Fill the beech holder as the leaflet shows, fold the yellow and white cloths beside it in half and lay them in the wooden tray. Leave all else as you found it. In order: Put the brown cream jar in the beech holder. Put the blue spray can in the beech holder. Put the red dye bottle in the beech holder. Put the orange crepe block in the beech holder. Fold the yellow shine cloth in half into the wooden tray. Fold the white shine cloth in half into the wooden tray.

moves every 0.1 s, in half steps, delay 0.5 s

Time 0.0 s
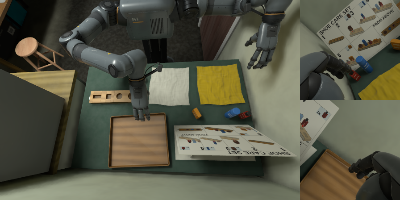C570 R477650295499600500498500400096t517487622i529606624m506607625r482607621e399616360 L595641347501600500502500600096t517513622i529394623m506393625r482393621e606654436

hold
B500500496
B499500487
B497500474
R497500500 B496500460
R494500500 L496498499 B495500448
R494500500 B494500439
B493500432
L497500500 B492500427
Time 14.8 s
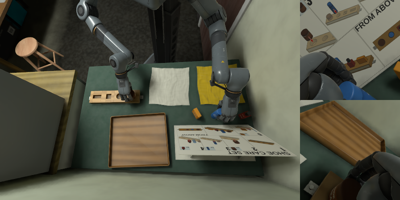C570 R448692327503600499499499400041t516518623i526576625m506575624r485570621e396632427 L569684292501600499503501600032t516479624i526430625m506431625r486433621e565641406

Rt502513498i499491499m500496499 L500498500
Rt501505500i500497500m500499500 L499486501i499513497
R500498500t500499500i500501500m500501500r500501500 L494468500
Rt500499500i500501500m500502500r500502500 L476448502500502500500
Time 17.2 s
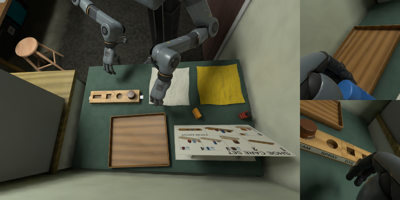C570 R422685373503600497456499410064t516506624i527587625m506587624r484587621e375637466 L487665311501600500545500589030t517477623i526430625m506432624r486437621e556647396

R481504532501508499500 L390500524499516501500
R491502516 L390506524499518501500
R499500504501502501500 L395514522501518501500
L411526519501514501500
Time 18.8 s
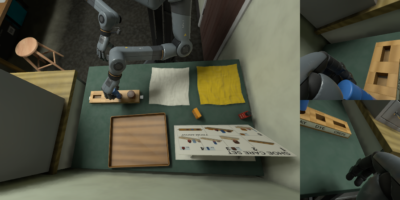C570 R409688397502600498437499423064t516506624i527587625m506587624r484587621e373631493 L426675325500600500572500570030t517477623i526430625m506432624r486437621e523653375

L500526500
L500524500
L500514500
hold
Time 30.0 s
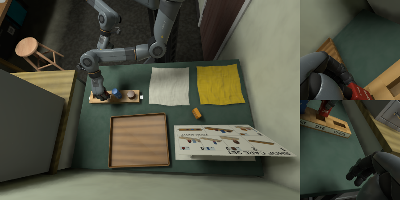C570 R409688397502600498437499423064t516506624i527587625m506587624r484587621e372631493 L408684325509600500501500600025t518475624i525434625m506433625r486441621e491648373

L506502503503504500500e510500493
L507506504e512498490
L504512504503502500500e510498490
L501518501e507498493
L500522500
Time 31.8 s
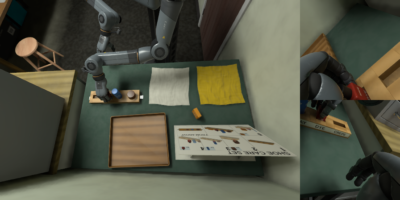C570 R409688397502600498437499423064t516506624i527587625m506587624r484587621e373631493 L409692326509600502503498600025t517475624i525434625m506433625r486441621e494647369

L507424498t500501500i500498500m500499500r499491500
L528416493500506500500t500501500i500497500m500498500r499491500
L555420488500514500500e552498477
L581444480501520501500e583504479
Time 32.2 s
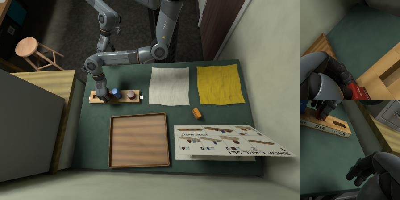C570 R409688397502600498437499423064t516506624i527587625m506587624r484587621e373631493 L409691326509600502503498600030t517478624i525431625m506431625r486439621e494647369

L597474478501522501500e603508492
L605496478501524501500e615506503
L607506477501526501500e622498513
L607512477501526501500e622490518
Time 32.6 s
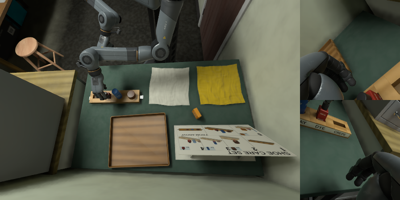C570 R408688397502600498437499423064t516506624i527587625m506587624r484587621e373631493 L411676325509600501505498600038t517481624i526427625m506427625r485428621e496646367

L605512478501524501500e618482526
L607514477501524501500e616474531
L605514478501524501500e610464537
L607514477501524501500
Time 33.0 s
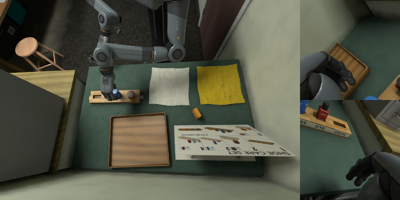C570 R409688397502600498437499423064t516506624i527587625m506587624r484587621e372631493 L431668320508600500521498598039t517481624i526425625m506426625r485425621e517647365

L607512477500524503500
L607514477500526503500
L608514478501526501500
L608512478501524501500
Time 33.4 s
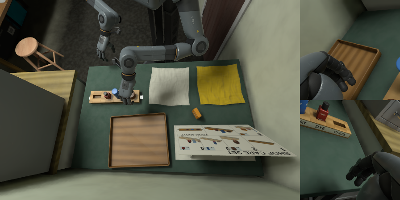C570 R409688397502600498437499423064t516506624i527587625m506587624r484587621e372631493 L454671315507600500540498592039t517481624i526425625m506426625r485425621e543644369

L605512478501524501500
L607514477501524501500
L607514477501524501500
L607514477501524501500
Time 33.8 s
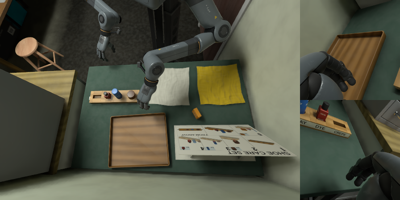C570 R409688397502600498437499423064t516506624i527587625m506587624r484587621e373630493 L477674309505600499557498582039t517481624i526425625m506426625r485425621e564633379

L607514477501526501500
L607514479501526501500e511476505
L604512479501524501500
L594512481500524503500
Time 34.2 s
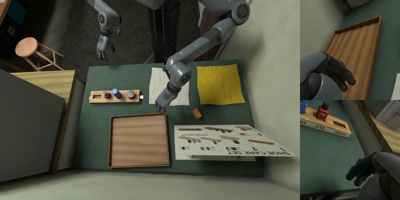C570 R409688397502600498437499423064t516506624i527587625m506587624r484587621e373630493 L500677304504600499571498570039t517481624i526425625m506426625r485425621e577620385

L581510483499522501500
L560508488500516500500
L539504493501510499500
L520502497
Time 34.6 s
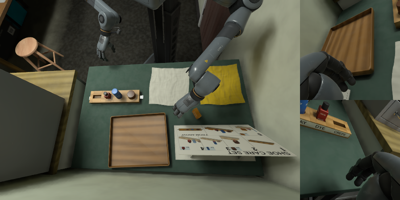C570 R409688397502600498437499423064t516506624i527587625m506587624r484587621e373631493 L523680299502600500583498555039t517481624i526425625m506426625r485425621e582610387

L507500498500502500500
L500500500
hold
L499502501
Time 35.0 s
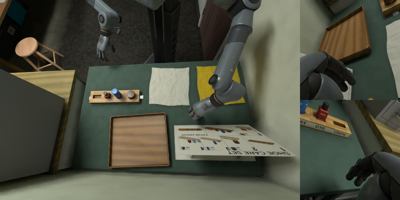C570 R409687397502600498437499423064t516506624i527587625m506587624r484587621e372631493 L540682294500600499591500542039t517481624i526425625m506426625r485425621e581612386

L499512501
L497524503t500495500i500505500m500504500r500504499
L497540503t500493500i499508500m500506500r501506499
L499550501m500506500
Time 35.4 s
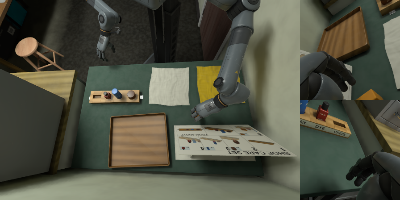C570 R409688397502600498437499423064t516506624i527587625m506587624r484587621e372631493 L543682294500600499592500540039t517481624i526425625m506426625r485425621e581612386

L500546503t500495499i499508499m500506499r500504500
L499532501t500495500i499508500m500506500r500504500
L500516500501500499500i499507500m500505500r500504500
Lt500502500m500505500r500504500
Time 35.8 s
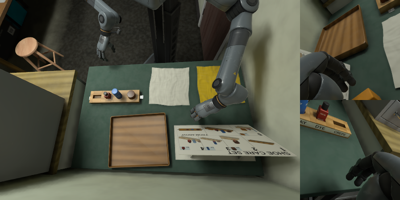C570 R409688397502600498437499423064t516506624i527587625m506587624r484587621e372631493 L542686294501600499592500540034t517479624i526428625m506428625r485427621e580614386

L501500501500500500500i500501499m500506500r500504500
Lt500493498i500506498m500501499r501508500e503494500
Lt501484497i499508498m500500499r501509500
Lt502478494i499511497m500502498
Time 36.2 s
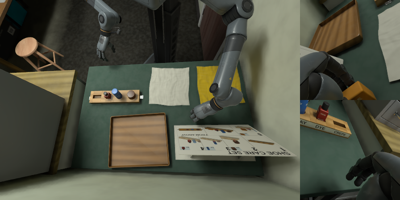C570 R409688397502600498437499423064t516506624i527587625m506587624r484587621e372631493 L542694294500600500592500540020t517473624i525437625m506436625r486433621e578618385

Lt502479494i499512496m500504498r500503499
Lr500505498
L500492500
L500478500r500504498
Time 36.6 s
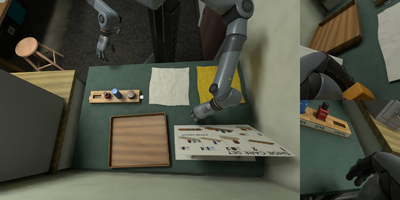C570 R409688397502600498437499423064t516506624i527587625m506587624r484587621e373631493 L542694294501600500592499540018t517474624i525440625m506439625r486440621e578618384

L485466502500496500500
L455458507500492500500
L428460512500486500500
L409466516500480500500
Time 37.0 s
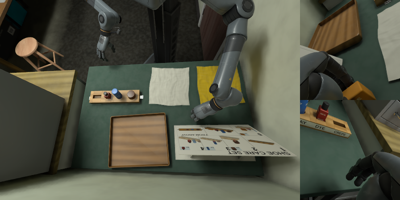C570 R409688397502600498437499423064t516506624i527587625m506587624r484587621e373631493 L542694295501600500592499540016t517471624i525440625m506439624r486441622e578617384

L399472518500478500500
L395474519500478500500
L395472519499478501500
L396472518499478501500
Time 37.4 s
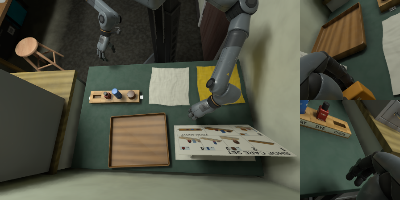C570 R409688397502600498437499423064t516506624i527587625m506587624r484587621e372631493 L536687296501600500590499544016t517471624i525440625m506439624r486441621e580614386

L395474519500478500500
L395474519500478500500
L395474519499478501500
L396472518499478501500
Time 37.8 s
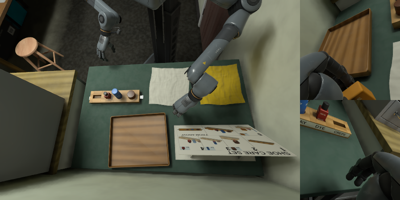C570 R409688397502600498437499423064t516506624i527587625m506587624r484587621e373631493 L515681300502600500582499558016t517471624i525440625m506439624r486441621e581611386

L396472518501478501500
L396474518501478501500
L395474519499478501500
L395474519500478500500
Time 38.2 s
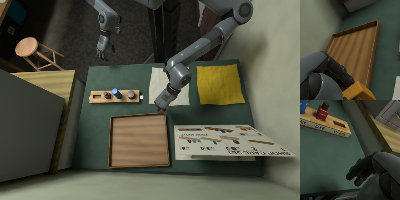C570 R409688397502600498437499423064t516506624i527587625m506587624r484587621e373631493 L492675305501600500571499570016t517471624i525440625m506439624r486441621e577618382

L395472519500478500500
L395472519500478500500
L395474519500478500500
L395476519500478500500
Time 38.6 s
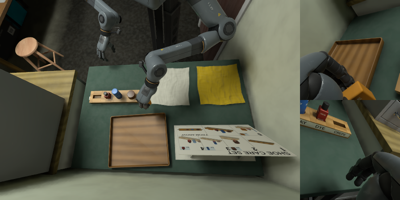C570 R409688397502600498437499423064t516506624i527587625m506587624r484587621e373631493 L470670309501600500558499581016t517471624i525440625m506439624r486441621e565630374

L395482522500478500500
L395490522500478500500t501481494m500503499
L395498519500480500500
L395506519499480501500e388492494
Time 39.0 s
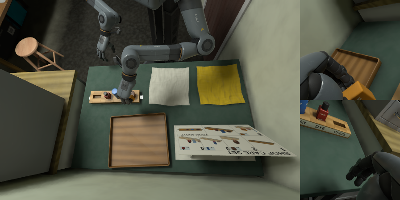C570 R409688397502600498437499423064t516506624i527587625m506587624r484587621e373631493 L447664314501600500544499590016t517471624i525440625m506439624r486441621e544639364

L396518521499478501500e392488501
L400530519499478499500
L406544519500480500500
L414558518499482501500
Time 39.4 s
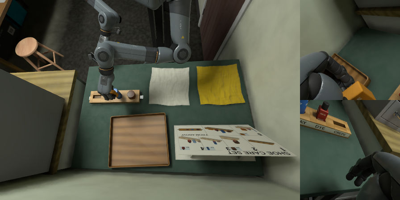C570 R409688397502600498437499423064t516506624i527587625m506587624r484587621e373631493 L424661318501600501528499596016t517471624i525440625m506439624r486441621e519642358

L433566514499486501500e438478511
L456568509499492501500e462480503
L479560502500494503500
L490548502
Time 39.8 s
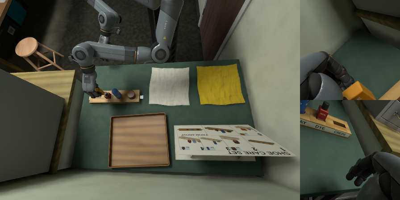C570 R409688397502600498437499423064t516506624i527587625m506587624r484587621e373631493 L402666323502600500512500599016t517471623i525440625m506439624r486441621e495640359

L497530500
hold
hold
L503500500
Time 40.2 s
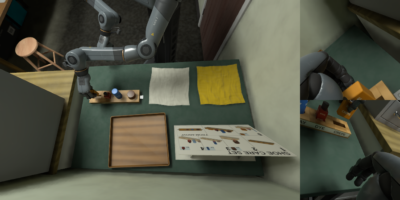C570 R408688397502600498437499423064t516506624i527587625m506587624r484587621e373631493 L389680326501600500502500600016t517471623i525440625m506439624r486441621e480636363

hold
L503502500
L503504500503502503500
L503508500504502504500
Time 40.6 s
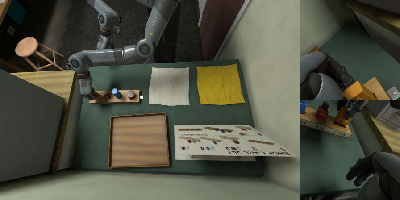C570 R408688397502600498437499423064t516506624i527587625m506587624r484587621e373631493 L388685326500600500501500600016t517471623i525440625m506439624r486441621e479636365

L503514500
L500518500501500501500m500502500r500505498
L500522500
L503526500
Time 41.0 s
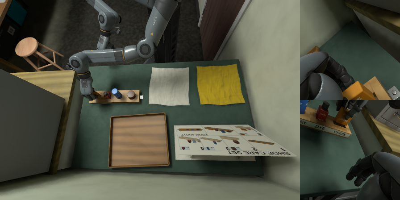C570 R409688397502600498437499423064t516506624i527587625m506587624r484587621e373631493 L389685326500600500502500600016t517471623i525440625m506439624r486441621e479637365

L506532500
L507532498m500503499r500502499
L511526497
hold
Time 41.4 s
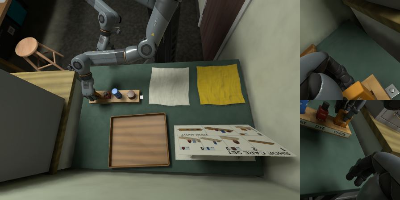C570 R409687397502600498437499423064t516506624i527587625m506587624r484587621e373631493 L389688326498600502502498600016t517471623i525440625m506439624r486441621e480638365

hold
L510502498
L506492497500500500500t499483495i499514495r500501500
L506488497500500508500
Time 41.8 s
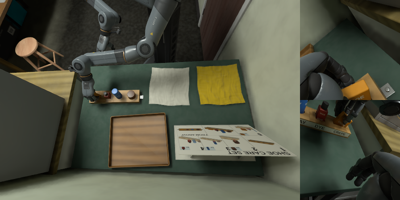C570 R408688397502600498437499423064t516506624i527587625m506587624r484587621e373631493 L387691326498600502503498600016t519470623i525439625m506438625r486442620e479638366

L507486498499500518500
L507488501499500527500
L510490501500500533500e561524494
L511492500500500535500t500488497i499510497m500503499
